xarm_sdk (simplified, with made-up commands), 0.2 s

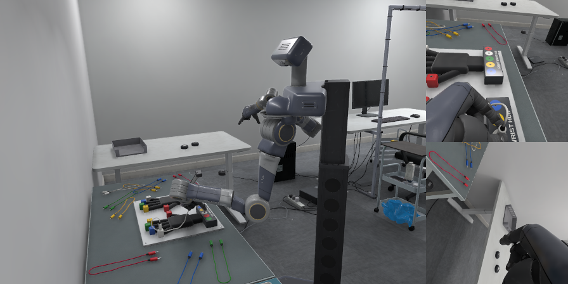R 352 -446 1092, 20 -61 -76, 95 31 0, 72, tips 15 -12 123, 15 106 124, 6 43 74, -10 40 66, -21 39 60. L 412 167 832, -47 -47 -75, -76 65 7, 0, tips 13 -36 125, 17 -56 126, 6 -45 63, -10 -43 56, -22 -42 51. Base. Camera -86 1321 1451, 34 -90 -25, -94 -35 -4
right.set_servo_cartesian([351.8, -445.7, 1092.1, -179.9, 40.1, 108.2])
right.set_gripper_position(635)
right.move_thumb(15.1, -12.3, 123.0)
right.move_index(15.5, 105.5, 123.8)
right.move_middle(5.9, 43.4, 74.0)
right.move_ring(-10.1, 40.2, 66.4)
right.move_little(-21.4, 39.1, 60.0)
left.set_servo_cartesian([412.1, 167.3, 832.4, 174.9, -41.2, -127.1])
left.set_gripper_position(0)
left.move_thumb(13.1, -35.8, 124.9)
left.move_index(16.9, -55.8, 126.3)
left.move_middle(6.4, -44.8, 62.6)
left.move_ring(-9.8, -43.2, 56.0)
left.move_little(-21.9, -41.6, 51.1)
base.move(0.0, 0.0, 0.0)

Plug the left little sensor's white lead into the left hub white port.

right.set_servo_cartesian([351.7, -445.7, 1092.2, -179.9, 40.1, 108.2])
right.set_gripper_position(634)
right.move_thumb(14.9, -12.0, 123.1)
right.move_index(15.7, 105.6, 124.2)
right.move_middle(5.9, 43.4, 73.9)
right.move_ring(-10.1, 40.4, 66.3)
right.move_little(-21.1, 38.3, 60.4)
left.set_servo_cartesian([412.0, 167.2, 827.6, 174.9, -41.2, -127.1])
left.set_gripper_position(2)
left.move_thumb(19.1, -72.8, 106.9)
left.move_index(23.4, -19.8, 106.3)
left.move_middle(6.4, -44.8, 62.5)
left.move_ring(-10.0, -42.9, 55.7)
left.move_little(-21.5, -41.4, 51.2)
